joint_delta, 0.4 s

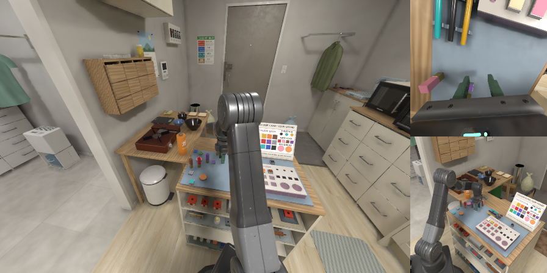R joints -46 43 74 0 63 92, 497 352 69, -1 -1 -100, -73 -69 1, 42. Torso joints 335. Base. Camera -96 54 639, 69 50 -52, 58 -81 0

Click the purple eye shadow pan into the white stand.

R462541442503515695500 B500500500
